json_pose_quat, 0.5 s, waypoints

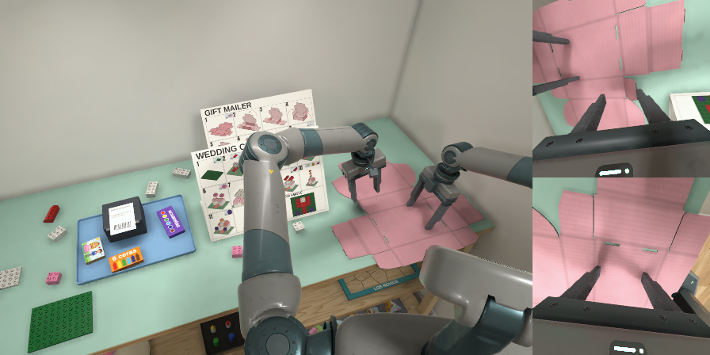R 703 -179 17, -8 17 -98, -90 -44 0, 96. L 722 13 79, 11 -21 -97, -43 87 -24, 73. Base. Camera -167 222 987, 71 10 -70, 13 -99 -1
{"right": {"position": [0.703, -0.179, 0.017], "rotation": [0.051, -0.843, 0.529, 0.082], "gripper": 0.096}, "left": {"position": [0.722, 0.013, 0.079], "rotation": [0.029, -0.224, 0.967, -0.116], "gripper": 0.073}, "base": [0.000, 0.000, 0.000]}

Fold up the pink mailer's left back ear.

{"right": {"position": [0.702, -0.178, 0.006], "rotation": [0.054, -0.844, 0.527, 0.087]}, "left": {"position": [0.747, -0.041, 0.071], "rotation": [0.026, -0.223, 0.968, -0.112], "gripper": 0.072}, "base": [0.000, 0.000, -0.001]}
